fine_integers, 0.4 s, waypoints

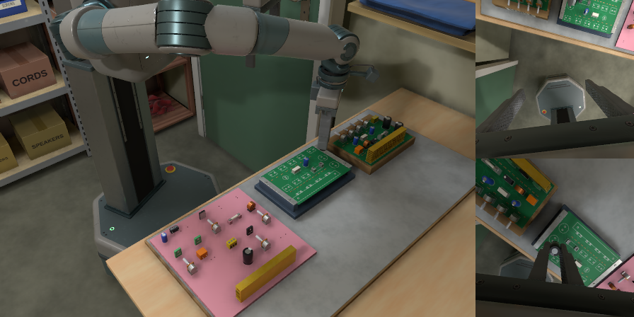R 689 -93 104, -1 0 -100, 16 -99 0, 20. L 472 -1 264, 0 0 -100, 0 -100 0, 128. Base. Camera 910 -940 753, -37 67 -64, 88 47 -2
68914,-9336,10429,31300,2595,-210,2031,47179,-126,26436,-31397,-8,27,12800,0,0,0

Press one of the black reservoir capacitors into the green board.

69167,-8897,10102,31354,2151,-87,30,47171,-141,26453,-31391,-8,24,12800,0,-6,0
